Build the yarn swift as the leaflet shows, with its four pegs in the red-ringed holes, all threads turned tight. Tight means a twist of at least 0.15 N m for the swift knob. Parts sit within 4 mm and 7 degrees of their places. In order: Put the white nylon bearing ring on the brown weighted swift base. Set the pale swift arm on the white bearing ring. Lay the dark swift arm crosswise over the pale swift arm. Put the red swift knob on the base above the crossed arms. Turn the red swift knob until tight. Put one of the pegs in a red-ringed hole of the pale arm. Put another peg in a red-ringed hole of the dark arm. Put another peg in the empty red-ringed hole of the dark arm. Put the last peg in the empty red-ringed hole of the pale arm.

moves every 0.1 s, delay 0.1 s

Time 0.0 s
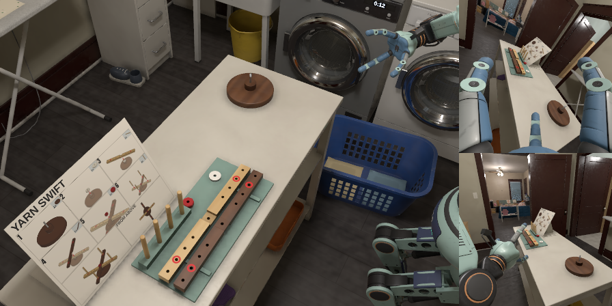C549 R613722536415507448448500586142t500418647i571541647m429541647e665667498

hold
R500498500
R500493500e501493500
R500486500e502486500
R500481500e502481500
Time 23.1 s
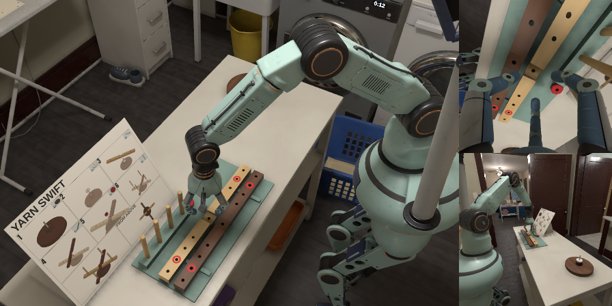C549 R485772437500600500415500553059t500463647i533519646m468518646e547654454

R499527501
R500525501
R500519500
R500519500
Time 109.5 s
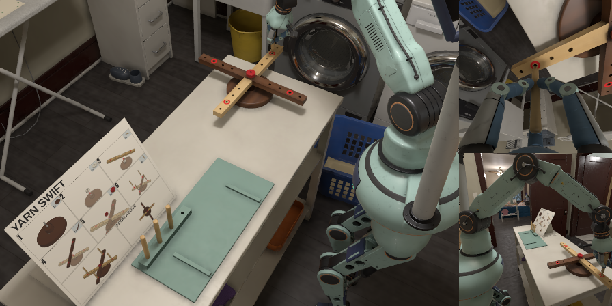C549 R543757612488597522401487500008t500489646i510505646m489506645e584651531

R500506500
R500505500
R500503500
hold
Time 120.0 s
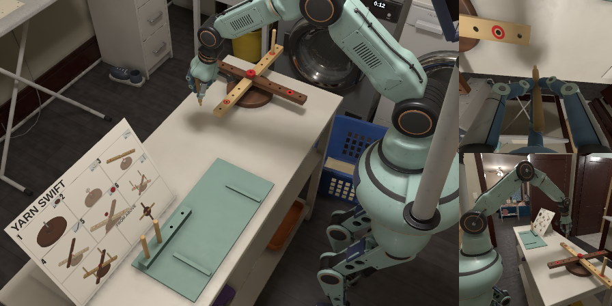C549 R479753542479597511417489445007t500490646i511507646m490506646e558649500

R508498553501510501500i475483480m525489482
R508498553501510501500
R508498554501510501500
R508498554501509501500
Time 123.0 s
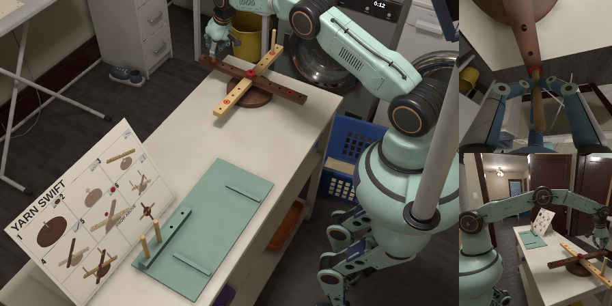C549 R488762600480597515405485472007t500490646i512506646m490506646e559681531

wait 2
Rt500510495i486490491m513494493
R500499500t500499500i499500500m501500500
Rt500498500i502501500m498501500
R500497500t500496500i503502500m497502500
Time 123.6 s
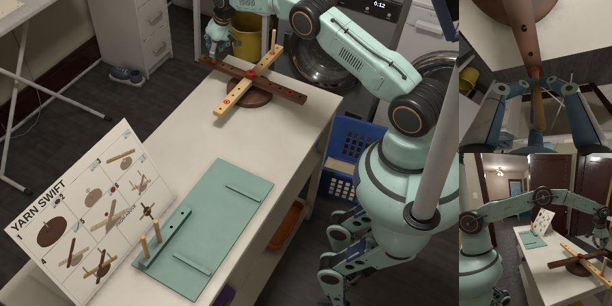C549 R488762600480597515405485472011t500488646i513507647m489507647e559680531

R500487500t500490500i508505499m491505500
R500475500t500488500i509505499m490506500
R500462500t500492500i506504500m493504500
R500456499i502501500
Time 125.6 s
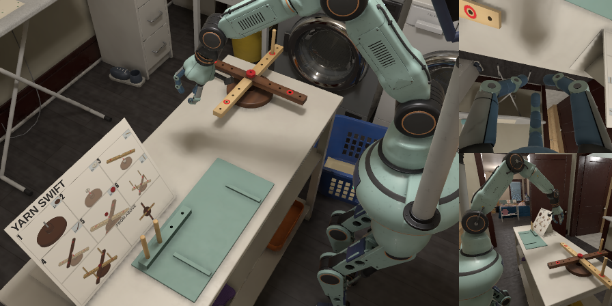C549 R471737508467594510434484426032t500476646i521512646m479512646e565636484

R489506438499487500500
R489507437499487500500
R489507437500487500500
R488506437500488501500
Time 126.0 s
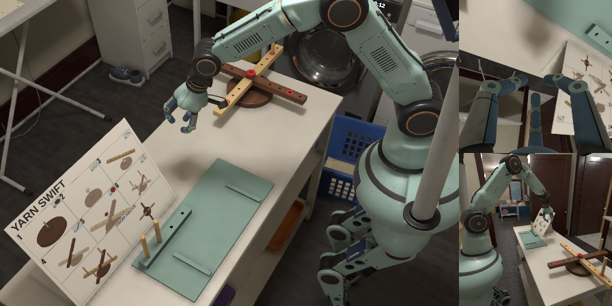C549 R466740480466594503450485415032t500476646i521512646m479512646e562637474

R488506438499489501500
R489507438499489501500
R489507438499489501500
R490508438499490501500
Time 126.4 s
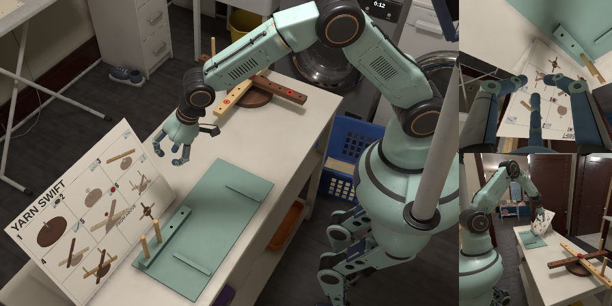C549 R460742452465593497465484408032t500476646i521512646m479512646e557641464

R489509438499491501500
R489509440499492501500
R490510445499493501500
R492510453498495501500
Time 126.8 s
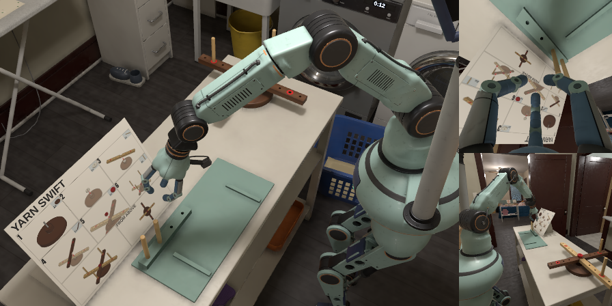C549 R456746429464593493476483404032t500476646i521512646m479512646e553647456

R495510470498497501500
R498510485499498500500
R499507494
hold
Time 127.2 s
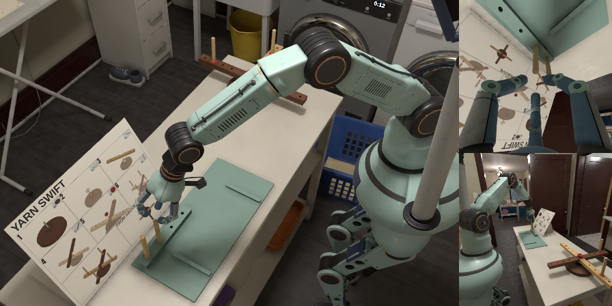C549 R453750417465593490480482404032t500476646i521512646m479512646e549654449

hold
hold
hold
R500508501
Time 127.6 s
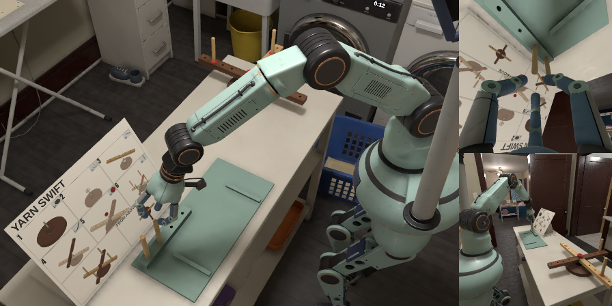C549 R454751417465593490480482404032t500476646i521512646m479512646e549654449

R500517501
R500528500
R500534500
R500537500
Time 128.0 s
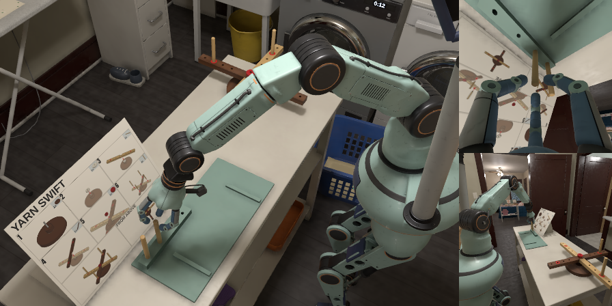C549 R454762417465593490480482404032t500476646i521512646m479512646e546659448

R500535500500500501500
R500527500
R500517500
R500508500
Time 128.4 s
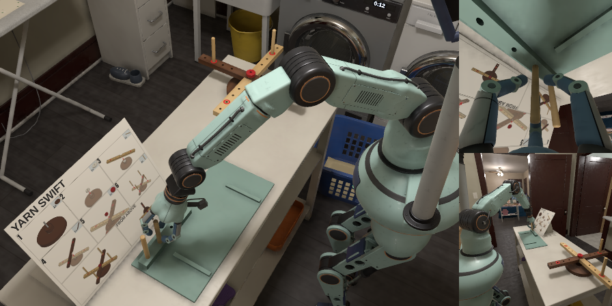C549 R453774417464593490480482404032t500476646i521512646m479512646e542665447

hold
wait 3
Rt500504500i496498500m504498500
R499500500
Rt500504500i496498500
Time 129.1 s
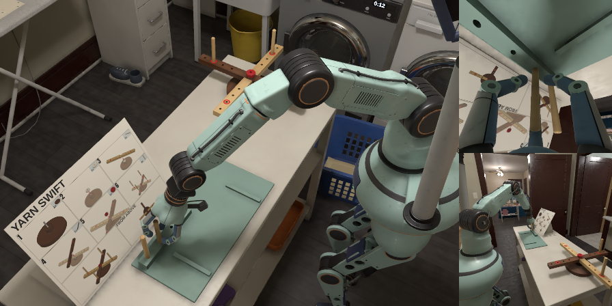C549 R453774417464593490480482404029t500478646i519511646m481511646e542666447

Rt500504500i496498500m504498500
Rt500504500i496498500m504498500
Rt500504500i496498500m504498500
Rt500504500i496497500m504497500
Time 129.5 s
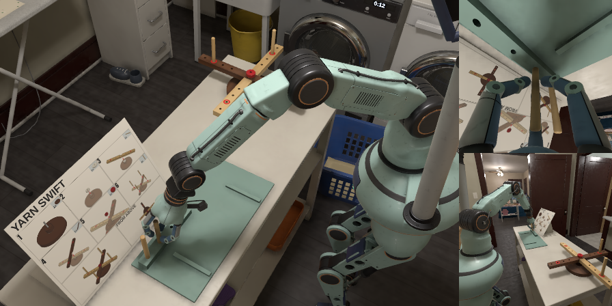C549 R453774417464593490480482404020t500482646i515509647m485509646e542666447

Rt500504500i496497500m504497500
Rt500504500i496497500m504497500
Rt500501500i499499500m501499500
Rt500508496i489494494m510494494
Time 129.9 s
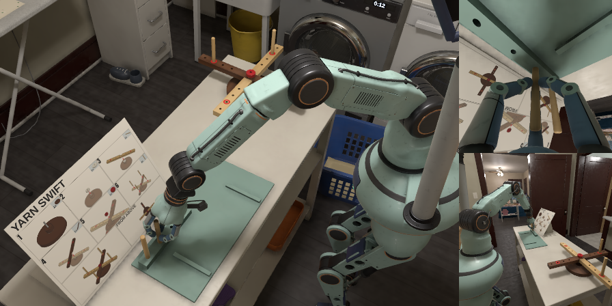C549 R453774417464593490480482404012t500486647i512507647m488507647e542666447

Rt500515491i480489486m520489486
Rt500520487i474485480m526485480
Rt500519488m524486482
R499494500501500497500t500518489
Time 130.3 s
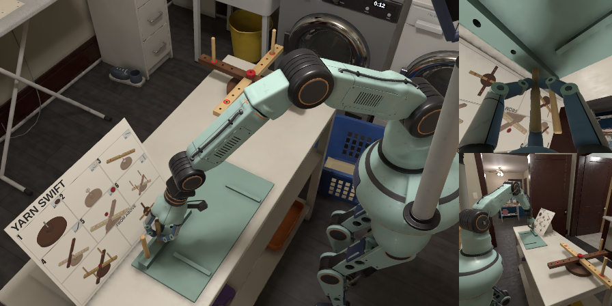C549 R453774417464593490480482404008t500488645i510506646m490506646e542666447

R498485500503500490500i476485482
R501479503503501489500
R507477510502502494500
R515479521500503498500
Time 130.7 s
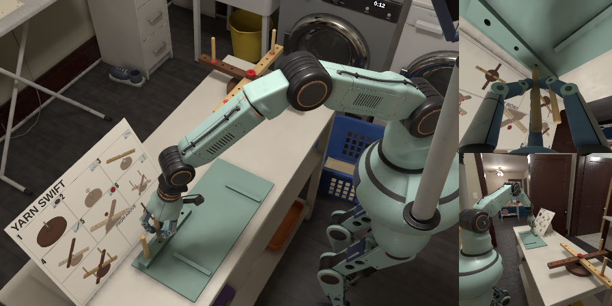C549 R454768418475597493478487403008t500488645i510506646m490506645e542665447

R524483533500505499500
R529487541500507499500
R530489543500508499500
R531491544500509498500
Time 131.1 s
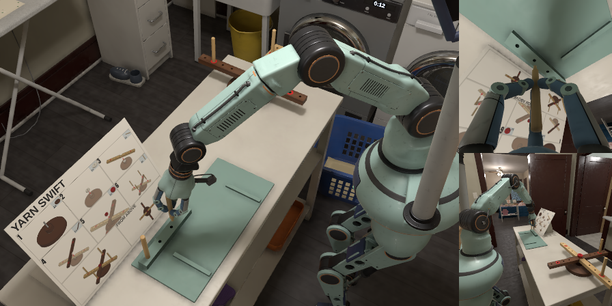C549 R465760433475597495469487406008t500488645i510506646m490506645e551650456

R532493545500510498500m524488483
R532494544500511498500
R532494544501512498500
R531495544501512498500
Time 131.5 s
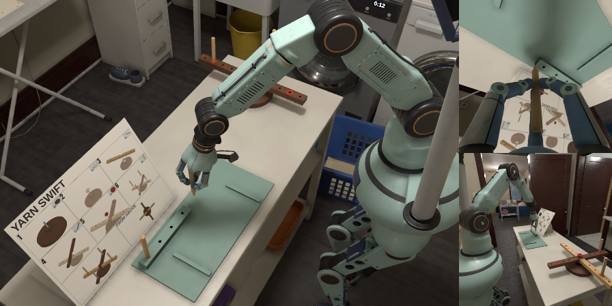C549 R479757453477597498455487412008t500488645i510506646m490506645e560639465

R532495545500513498500
R531495544500513498500
R531496545501514499500
R531497544501514499500
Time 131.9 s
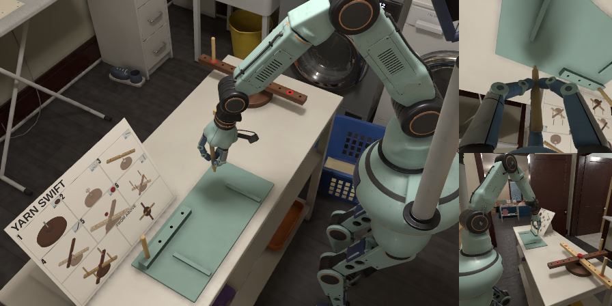C549 R494755472479598502438488423008t500488645i510506646m490506645e569631473

R532497544501514499500i476484481
R532496544501514499500
R532496544501514499500
R532497545501514499500
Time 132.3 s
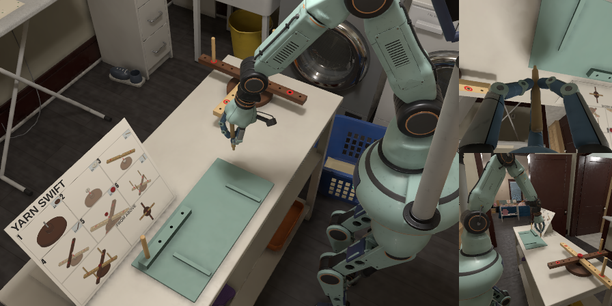C549 R508754492480598507423489438008t500488645i510506646m490506645e578627479

R531497545501513500500
R531497545501513500500
R532497545501513500500
R532498545501512500500
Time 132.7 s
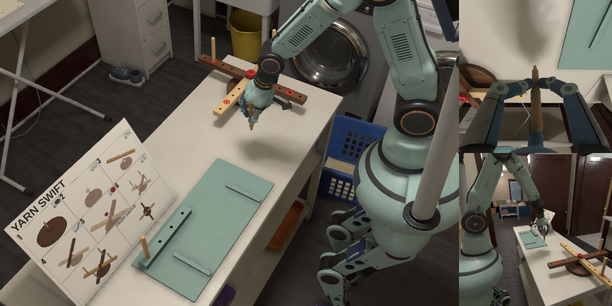C549 R523753512482598512412489455008t500488645i510506646m490506645e585624484

R531498544501512500500
R532498545501511500500
R532499545502510500500
R532499545502510500500
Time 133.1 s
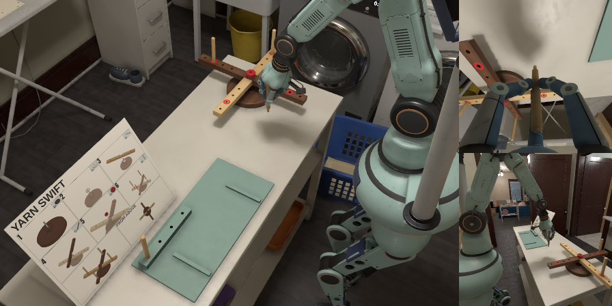C549 R537752531483597515405488470008t500488645i510506646m490506645e590623489

R532499546501509500500
R530501543501507500500
R526503538501506500500
R520505529501504500500
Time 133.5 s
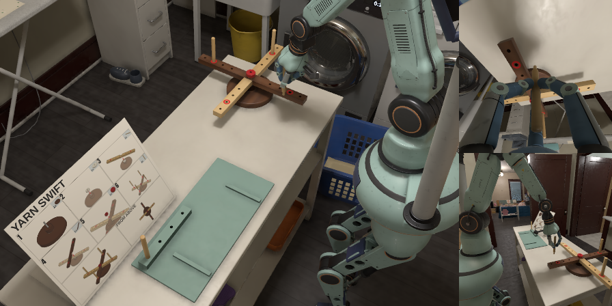C549 R551752550485597518402488482008t500488645i510506646m490506645e593624496

R511507516501502500500
R505507506
R502504502
hold
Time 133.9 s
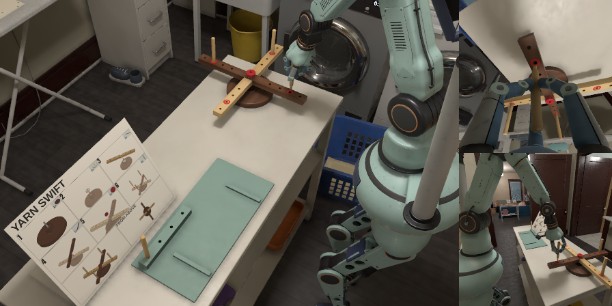C549 R556754556485597519402488485008t500488645i510506646m490506645e593625500

hold
hold
R498505500500501501500
R498510500
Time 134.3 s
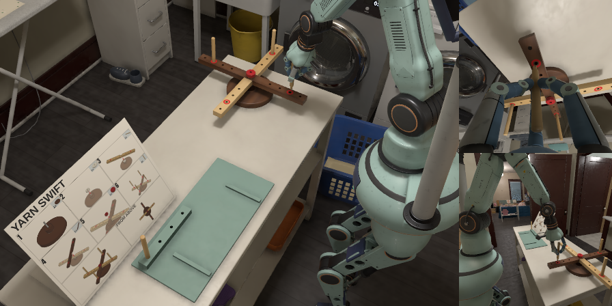C549 R555755557485597520402488485008t500488645i510506646m490506645e592625500

R499509500500500501500i476483481m524489484
R499505500
R500505500
R500505500
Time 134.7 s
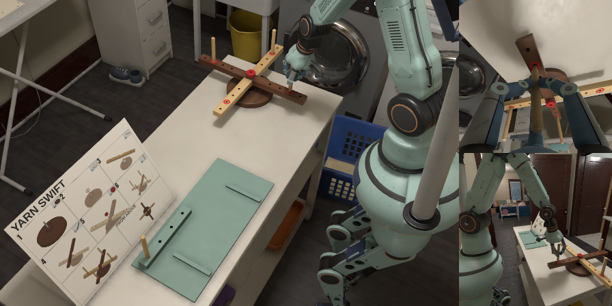C549 R555758557484597520402486486008t500488645i511506646m490506645e591627502

R500503500
hold
hold
R500504500
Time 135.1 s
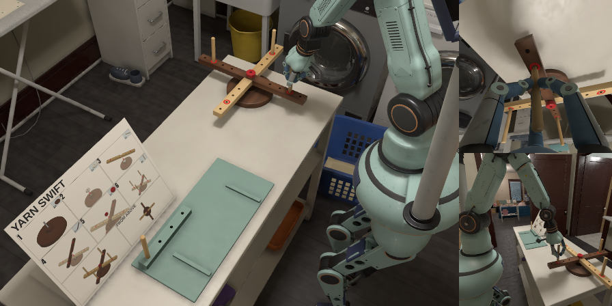C549 R555759557484597519402486486008t500488645i511506646m490506645e591627503

R500508500
R500507500
R500505500
hold
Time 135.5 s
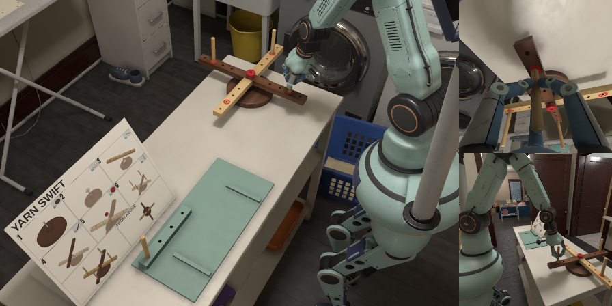C549 R555762557484597519402486486008t500488645i511506646m490506645e590628504

R500501500
hold
hold
R500500500t500509495i487491491m512494493
R500499500t500500499i499500500m501500500
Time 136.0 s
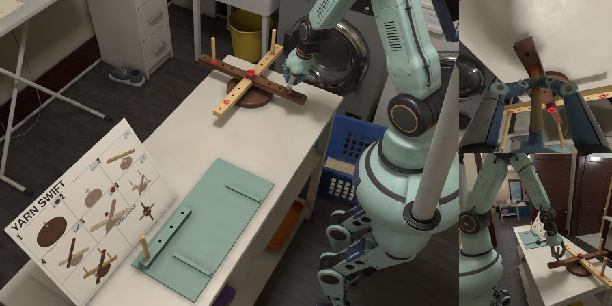C549 R555762556484597519402486486008t500488645i511506646m490506645e589629505

Rt500498500i502501500m498501500
R500497500t500496500i503502500m497502500
R500487500t500491500i508505499m491505500
R500475500t500490501i509506500m490505501
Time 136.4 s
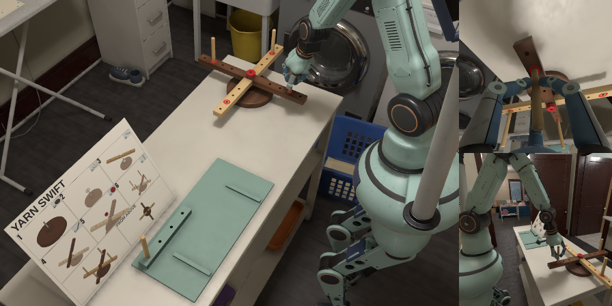C549 R555760556484597519402486486017t500483645i515508646m487508646e591627503

R500463500t500493501i506504500m493504501
R499456499
R494458492499498500500
R488467483499496500500m499500500
